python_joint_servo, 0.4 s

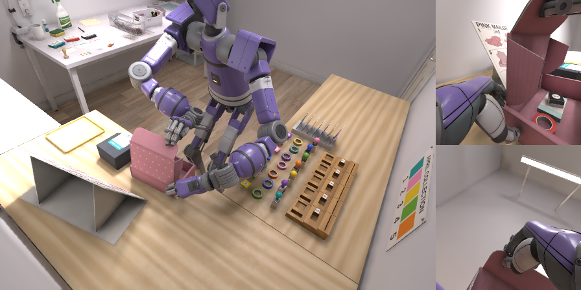R joints 97 -1 -111 97 -42 -93 107, 513 189 232, 91 29 -31, 30 8 95, 0, tips 15 43 123, 24 55 125, 6 54 126, -10 41 57. L joints 47 45 -17 81 93 -56 -21, 541 244 52, -5 -55 -83, -92 35 -18, 47, tips 15 -16 124, 23 -78 126, 6 -78 125, -10 -40 66. Torso joints 422. Base. Camera 932 670 838, -60 -41 -69, -63 77 9
right.servo_j([1.685, -0.018, -1.939, 1.689, -0.742, -1.631, 1.876])
right.gripper.move(0.000)
right.move_thumb(0.015, 0.043, 0.123)
right.move_index(0.024, 0.055, 0.125)
right.move_middle(0.006, 0.054, 0.126)
right.move_ring(-0.010, 0.041, 0.057)
left.servo_j([0.817, 0.779, -0.297, 1.416, 1.623, -0.976, -0.364])
left.gripper.move(0.047)
left.move_thumb(0.015, -0.016, 0.124)
left.move_index(0.023, -0.078, 0.126)
left.move_middle(0.006, -0.078, 0.125)
left.move_ring(-0.010, -0.040, 0.066)
torso.move(0.422)
base.move(0.000, 0.000, 0.000)

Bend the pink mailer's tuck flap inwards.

right.servo_j([1.579, -0.016, -1.938, 1.620, -0.841, -1.599, 1.886])
right.move_thumb(0.021, 0.082, 0.099)
right.move_index(0.018, 0.034, 0.114)
right.move_middle(0.004, 0.031, 0.112)
right.move_ring(-0.010, 0.043, 0.056)
left.servo_j([0.818, 0.779, -0.297, 1.416, 1.625, -0.978, -0.364])
left.gripper.move(0.046)
left.move_thumb(0.015, -0.015, 0.124)
left.move_index(0.024, -0.076, 0.125)
torso.move(0.421)
